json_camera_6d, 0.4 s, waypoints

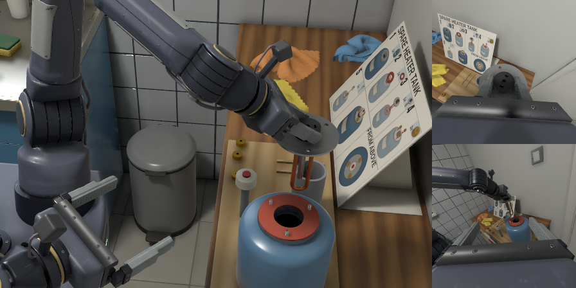R -109 95 799, 69 -35 63, 67 64 -39, 110. L 155 -30 1016, 73 34 59, 28 64 -71, 45. Base. Camera 1773, 2 -75 -66
{"right": {"position": [-0.109, 0.095, 0.799], "rotation": [0.265, -0.688, -0.676, 0.668, 0.637, -0.385], "gripper": 0.110}, "left": {"position": [0.155, -0.030, 1.016], "rotation": [0.619, -0.690, -0.375, 0.281, 0.641, -0.714], "gripper": 0.045}, "base": [0.000, 0.000, 0.000]}

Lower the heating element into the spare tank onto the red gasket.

{"right": {"position": [-0.109, 0.095, 0.798], "rotation": [0.265, -0.688, -0.676, 0.668, 0.636, -0.386], "gripper": 0.110}, "left": {"position": [0.135, 0.000, 0.975], "rotation": [0.636, -0.641, -0.429, 0.166, 0.656, -0.736], "gripper": 0.036}, "base": [0.000, 0.000, 0.000]}
